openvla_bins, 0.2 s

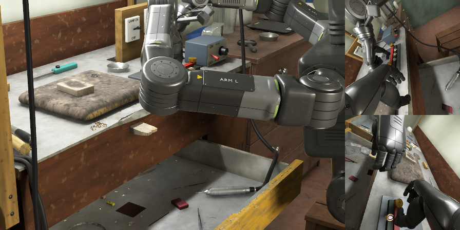R -18 -149 1717, -1 93 36, -86 17 -48, 20, tips 17 22 106, 17 71 108, 6 44 74, -10 40 66, -21 39 59. L 2 -107 1567, -4 97 26, -18 25 -95, 40, tips 15 -20 124, 21 -74 126, 4 -74 125, -13 -75 122, -28 -76 110. Base. Camera 1458, 2 -93 -36

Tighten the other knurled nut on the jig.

128 130 129 128 128 128 52 128 128 128 128 128 128 128 128 128 128 128 128 128 128 128 168 137 121 117 120 127 106 128 128 128 128 128 128 128 128 128 128 128 128 128 128 128 128 128 128
